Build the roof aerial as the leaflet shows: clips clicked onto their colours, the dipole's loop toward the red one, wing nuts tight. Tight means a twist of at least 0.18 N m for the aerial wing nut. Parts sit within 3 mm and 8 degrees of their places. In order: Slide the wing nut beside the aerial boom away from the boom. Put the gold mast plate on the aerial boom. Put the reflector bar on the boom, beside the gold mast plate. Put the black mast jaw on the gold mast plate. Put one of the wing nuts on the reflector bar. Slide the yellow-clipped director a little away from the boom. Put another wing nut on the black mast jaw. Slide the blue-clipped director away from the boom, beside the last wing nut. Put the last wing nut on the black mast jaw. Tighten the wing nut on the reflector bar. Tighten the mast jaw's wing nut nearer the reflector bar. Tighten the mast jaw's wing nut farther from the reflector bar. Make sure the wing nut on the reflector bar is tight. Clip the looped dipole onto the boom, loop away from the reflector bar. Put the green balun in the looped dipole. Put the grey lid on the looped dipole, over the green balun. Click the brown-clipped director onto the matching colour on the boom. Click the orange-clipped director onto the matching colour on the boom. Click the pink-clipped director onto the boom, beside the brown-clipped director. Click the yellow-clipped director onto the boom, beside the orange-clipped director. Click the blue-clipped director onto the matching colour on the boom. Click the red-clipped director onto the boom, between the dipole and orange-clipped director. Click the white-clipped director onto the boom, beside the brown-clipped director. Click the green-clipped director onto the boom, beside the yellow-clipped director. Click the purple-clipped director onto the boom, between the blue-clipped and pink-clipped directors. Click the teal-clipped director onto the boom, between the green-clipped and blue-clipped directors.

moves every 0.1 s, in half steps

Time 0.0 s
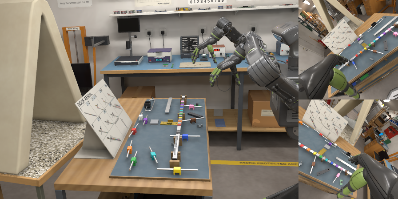C518 R574591684500600500402500521096t515488623i521606624m504606625r487607622l472604602e642578731 L584600600500600501598500479096t515512623i521394624m504394625r487393622l472396602e598569520

R503498500 L501498498
B504497502
B514489505
B527480510
R491504511 B537473514
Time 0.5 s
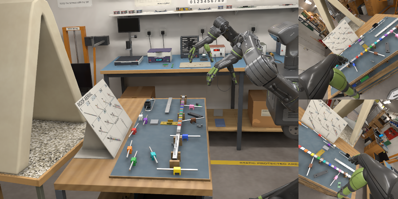C518 R568590688499600501402499519096t515488623i521606624m504606625r487607622l472604602e635578736 L579599604499600501598501481096t515512623i521394624m504394625r487393622l472396602e595569524

B542470516
B540471515
L504498495 B532477512
B520485508
hold
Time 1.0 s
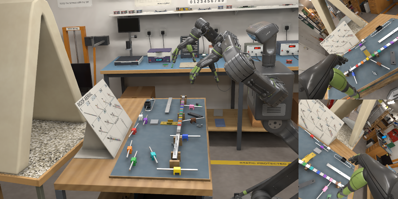C518 R548592701500600500401500515096t515488623i521606624m504606625r487607622l472604602e614578751 L563600618500600500599500485096t515512623i521394624m504394625r487393622l472396602e584569537

hold
hold
hold
hold
hold
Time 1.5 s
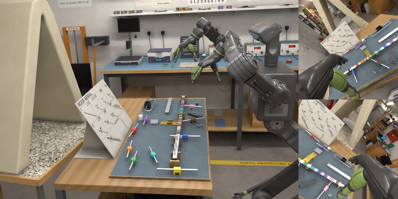C518 R549591699500600500401500515096t515488623i521606624m504606625r487607622l472604602e614578750 L565600616500600501599500485096t515512623i521394624m504394625r487393622l472396602e584569537

hold
hold
hold
hold
R500496500 L500496500
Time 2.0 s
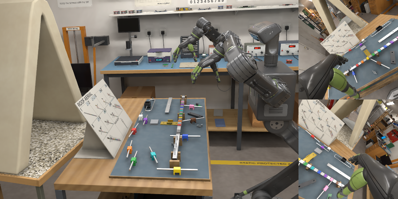C518 R549591699500600500401500515096t515488623i521606624m504606625r487607622l472604602e614578751 L565600616500600501599500485096t515512623i521394624m504394625r487393622l472396602e584569537

R500488500e500488500 L500488500e500488500
R501472498e500472500 L503472500e500472500
R504456498e500460500 L504456498e500460500
R504446498e500454497 L504446498e502456501
R503448500e500456497 L501450498e502456501
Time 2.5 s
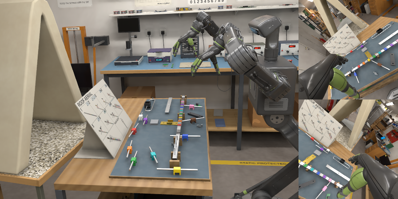C518 R549581699500600500401500515096t515488623i521606624m504606625r487607622l472604602e614570750 L565590617500600500599500485096t515512623i521394624m504394625r487393622l472396602e584561537

R503456500e498458499 L501456498e500458500
R501456498e500458500 L501456498e499458502
R501456498e500458500 L503456500e500458500
R503460500e500462500 L503462500e500460500
R504472498e502468504 L503472500e497466497
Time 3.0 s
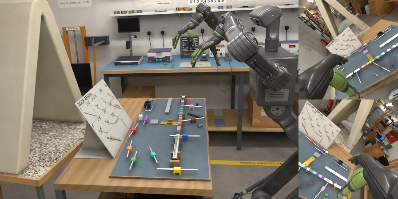C518 R549570699500600500401500515096t515488623i521606624m504606625r487607622l472604602e614559750 L565579617500600500599500485096t515512623i521394624m504394625r487393622l472396602e584549537

Le497482497
hold
hold
R503494500
hold
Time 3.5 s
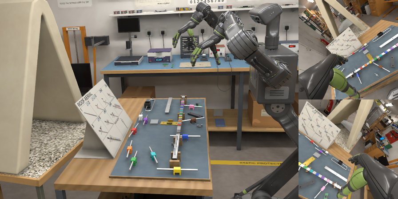C518 R549569699500600500401500515096t515488623i521606624m504606625r487607622l472604602e614557751 L564579617500600501599500485096t515512623i521394624m504394625r487393622l472396602e584547537

hold
Rr500498500
R501498498i501500500m501500500r500475500l501490505
Ri502500500m502500500r501445484l504460505
Ri502500500r502441459l507438483
Rr502462446l506448457
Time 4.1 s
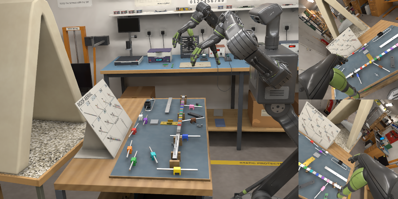C518 R549569699500600500401500515096t515488623i523605624m506606625r488552605l476562606e614556751 L564578617500600500599500485096t515512623i521394624m504394625r487393622l472396602e584547537

Rr501487462l503476456
Rr501499484l500498473
Rl500500493
Rr500500499l501500498
R503498497497500500500r500500499l501500498
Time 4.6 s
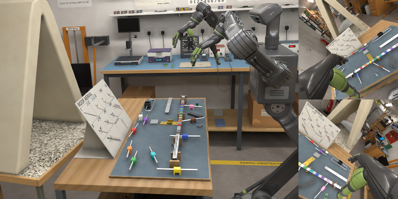C518 R549569699500600500401500515096t515488623i523606624m506606625r490540567l479538562e614556751 L564578617500600500599500485096t515512623i521394624m504394625r487393622l472396602e584547537

R504502490493500499500l501500498
R503504481486498498500l500500499
R503506473480498496500e502504504
R505508464473500495500l500501500e505504504
R510506455466500494500e505508507
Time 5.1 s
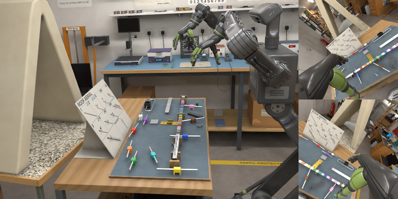C518 R549571693503599485401505514096t515488623i523606624m506606625r490540566l479539560e614558751 L564578617500600501599500485096t515512623i521394624m504394625r487393622l472396602e584547537

R511504448457500491500e505512510
R513498442448502486500e506514511
R516492437441506483500e506516511
R517482435435508477500e508518512
R519470436427510473500e511516512
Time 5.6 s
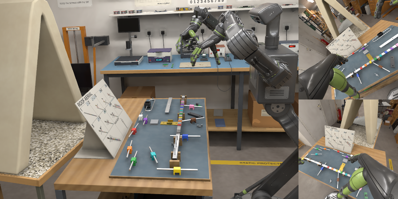C518 R553569675514578439404525510096t515488623i523606624m506606625r490540566l479539560e616561754 L564578617500600500599500485096t515512623i521394624m504394625r487393622l472396602e583547537

R516456439421514468500e512518513
R514442448417518461500e509524514
R507430461413520453500e509524514
R496418478409522446500e512524513
R483410498404524440500e514526515
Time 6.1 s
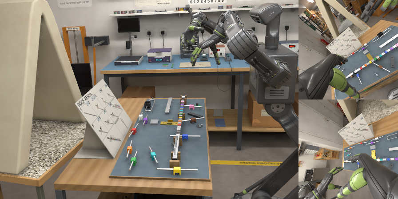C518 R556553662518514403419558494096t515488623i523606624m506606625r490540566l479539560e619567758 L564578617500600501599500485096t515512623i521394624m504394625r487393622l472396602e584547537

R469410523401526431500e517524515
R452416548397526426500e518526516
R441432568396526422500e517528515
R437452572395522416500
R439476569397518415500
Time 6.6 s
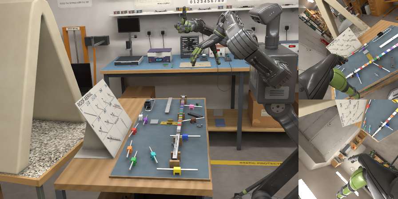C518 R540527676466426441464568436096t515488623i523606624m506606625r490540566l479539560e623573761 L564578617500600500599500485096t515512623i521394624m504394625r487393622l472396602e584547537

R446500564398514413500
R449526564398512413500 L503498497
R453552563400510414500
R461574559401512416500e505526507
R472592553404516418500e505518504
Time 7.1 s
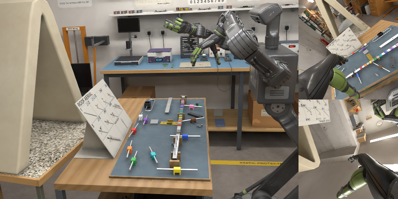C518 R523539697409461512487501401096t515488623i523606624m506606625r490540566l479539560e624579763 L565578617500600500599500485096t515512623i521394624m504394625r487393622l472396602e584547537

R484604545406520422500e505516504
R500614537410522424500
R513618528417524427500
R527618521425528431500
R538616517431534434500
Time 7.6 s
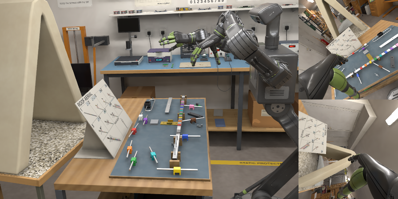C518 R523574707417547529448449431096t515488623i523606624m506606625r490540566l479539560e626584764 L565578617500600500599500485096t515512623i521394624m504394625r487393622l472396602e584547537

R546608514438536437500
R552598511447536442500
R557588508454538446500
R561578506460538452500
R560566505469534457500e502514501
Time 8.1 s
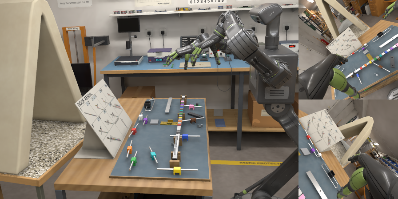C518 R539602710463592514408465481096t515488623i523606624m506606625r490540566l479539560e628586765 L564578617500600500599500485096t515512623i521394624m504394625r487393622l472396602e584547537

R557556505476532460500
R552546501482528466500
R547536501485524471500
R540528500489520477500
R531520501493516483500
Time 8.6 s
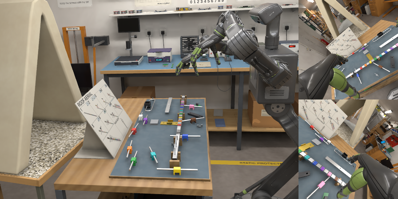C518 R554615711494600502401494509096t515488623i523606624m506606625r490540566l479539560e629588765 L564578617500600500599500485096t515512623i521394624m504394625r487393622l472396602e584547537

R524512500496512489500
R514506499498506493500
R506500500
R501498498500500497500
hold
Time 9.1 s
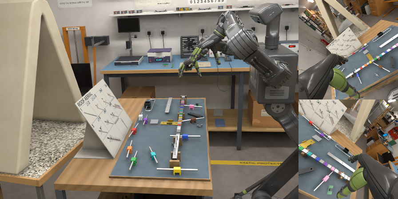C518 R557618711500600500401500515096t515488623i523606624m506606625r490540566l479539560e629588765 L565578617500600500599500485096t515512623i521394624m504394625r487393622l472396602e584547537

hold
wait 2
R504496498
R503494497
R503496497
hold
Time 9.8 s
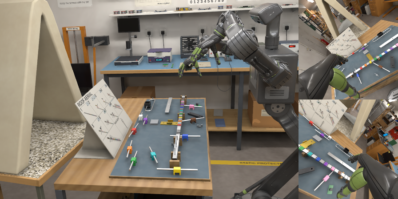C518 R557617711500600500401501515096t515488623i523606624m506606625r490540566l479539560e629588765 L565578617500600500599500485096t515512623i521394624m504394625r487393622l472396602e584547537

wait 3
Li501500500r500507501l500501501
Li502500500m501500500r500533498l502518507
Lm502500500r502561474l505549500
Li502500500r502555453l507562474
Lr504530452l505543454
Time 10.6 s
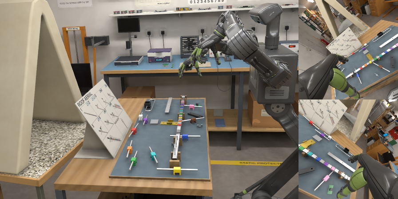C518 R557617711501600500401501515096t515488623i523606624m506606625r490540566l479539560e629588765 L565578617500600500599500485096t515512623i523395624m506394625r489453597l475446602e584547537

Lr502505472
Lr500501489l501500480
Lr500500495
Ll501500496
Lr500500498l500500498
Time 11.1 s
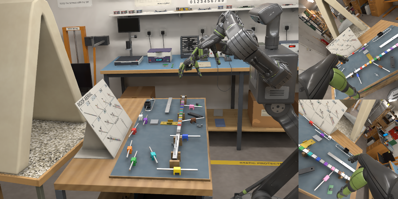C518 R557617711501600500401501515096t515488623i523606624m506606625r490540566l479539560e629588765 L565578617500600500599500485096t515512623i524395624m506394625r490460567l479461561e584547537

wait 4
L503498497
L504496495
hold
hold
hold
L501500498
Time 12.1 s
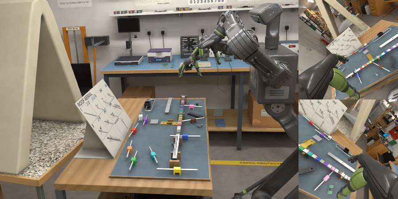C518 R557617711501600500401501515096t515488623i523606624m506606625r490540566l479539560e629588765 L565578616500600500599500485096t515512623i524395624m506394625r490460566l479461560e584547537

L498502499501502498500
L493508499501508496500
L487512497502514494500
L480520496504518490500e485540484
L474526493506522490500e482554479
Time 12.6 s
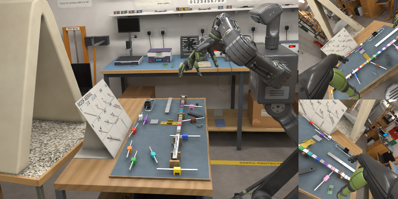C518 R557617711500600500401501515096t515488623i523606624m506606625r490540566l479539560e629588765 L561582616506600502596494474096t515512623i524395624m506394625r490460566l479461560e582553534

L467534489508526491500e487562472
L461540484508528491500e493568465
L456546477509530492500e498574466
L451554471508528497500e505574464
L449562464508526499500e513578461
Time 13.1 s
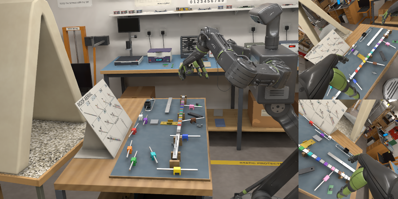C518 R557617711500600500401501515096t515488623i523606624m506606625r490540566l479539560e629588765 L549595611514599507585491449096t515512623i524395624m506394625r490460566l479461560e580571526

L450568456509524502500e522572463
L451572449505522507500e529570461
Re498506499 L455574442502520510500e533560465
L461574439499518510500e539550465
L466572438498514511500e542542470
